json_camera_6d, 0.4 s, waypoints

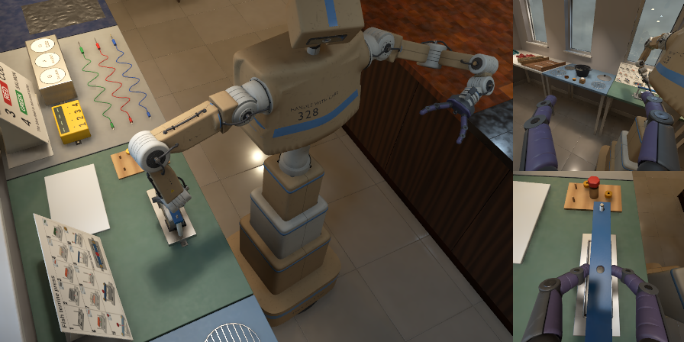R -330 88 1704, -29 4 96, 90 -32 29, 25, tips 0 -19 146, 0 23 146. L 605 -148 1522, -71 62 -34, -70 -66 26, 126, tips 0 75 146, 0 -74 147. Base. Camera 1528, 3 -62 -78
{"right": {"position": [-0.330, 0.088, 1.704], "rotation": [-0.320, -0.946, -0.056, 0.901, -0.323, 0.289], "gripper": 0.025, "thumb": [0.000, -0.019, 0.146], "index": [0.000, 0.023, 0.146]}, "left": {"position": [0.605, -0.148, 1.522], "rotation": [0.068, -0.424, -0.903, -0.704, -0.662, 0.258], "gripper": 0.126, "thumb": [0.000, 0.075, 0.146], "index": [0.000, -0.074, 0.147]}, "base": [0.000, 0.000, 0.000]}

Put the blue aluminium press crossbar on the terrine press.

{"right": {"position": [-0.330, 0.090, 1.707], "rotation": [-0.320, -0.946, -0.056, 0.901, -0.322, 0.289], "gripper": 0.011, "thumb": [0.000, 0.007, 0.134], "index": [0.000, -0.014, 0.127]}, "left": {"position": [0.605, -0.148, 1.522], "rotation": [0.068, -0.424, -0.903, -0.704, -0.662, 0.258], "gripper": 0.126, "thumb": [0.000, 0.075, 0.146], "index": [0.000, -0.074, 0.147]}, "base": [0.000, 0.000, 0.000]}
